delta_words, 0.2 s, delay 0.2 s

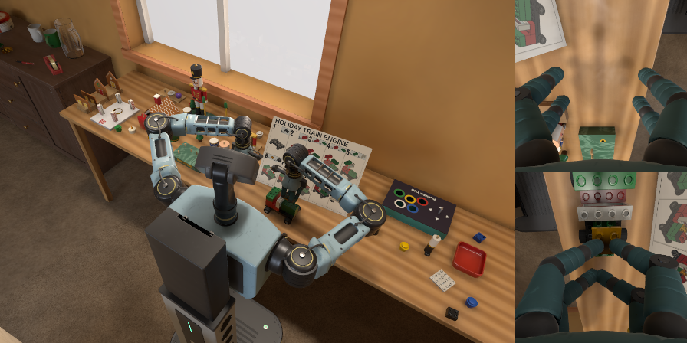R 157 1035 851, 3 100 1, 57 -3 82, 5, tips 19 -5 130, 19 16 131, -19 0 126, -19 -10 128. L -35 1041 1002, 0 100 1, -56 0 -83, 78, tips 18 47 131, 19 -47 131, -19 -47 131, -19 46 131. Base. Camera 1163, 2 73 69, 100 -3 0

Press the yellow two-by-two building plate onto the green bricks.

R left 2 up 1 away 1 ccw 1 close 5t500528481i500456468m500469473r500534475 L right 1 tipaway 0 close 1t500500500i500500500m500500500r500500500 B500500500
